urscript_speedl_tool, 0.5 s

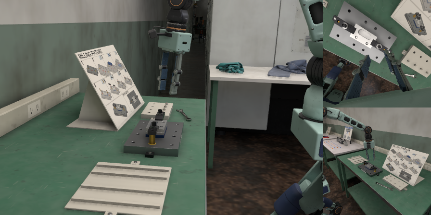R 27 219 1154, -11 99 3, -64 -9 76, 45. Base. Camera 387, 1 25 97, 100 -3 0

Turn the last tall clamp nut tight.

speedl(in_tool([-0.080, -0.111, -0.103, -0.53, 0.39, 0.00]), a=5)
rq_move(171)
set_base([0.000, 0.000, 0.000])
